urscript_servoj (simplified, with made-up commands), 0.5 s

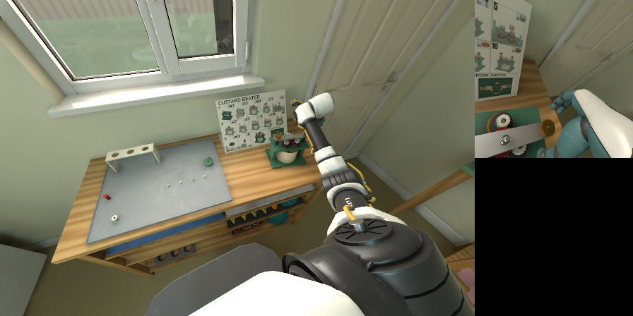R joints 29 45 75 15 -80 43, 490 -627 1039, 0 0 -100, 56 -83 0, 70, tips 15 4 124, 24 90 125, 6 89 126, -10 40 66, -21 39 60. Torso joints 441. Base. Head -25 48. Camera 64 -40 1542, 60 -28 -75, -42 -91 0
servoj([0.5092, 0.7794, 1.3010, 0.2549, -1.4009, 0.7434])
rq_move(69)
set_thumb([0.015, 0.004, 0.124])
set_index([0.024, 0.090, 0.125])
set_middle([0.006, 0.089, 0.126])
set_ring([-0.010, 0.040, 0.066])
set_little([-0.021, 0.039, 0.060])
set_torso([0.441])
set_base([0.000, 0.000, 0.0000])
set_head([-0.4379, 0.8365])

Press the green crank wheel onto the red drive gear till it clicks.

servoj([0.5199, 0.7044, 1.4850, 0.2639, -1.5101, 0.6338])
rq_move(68)
set_thumb([0.015, 0.004, 0.125])
set_index([0.024, 0.089, 0.125])
set_base([0.000, 0.000, -0.0001])
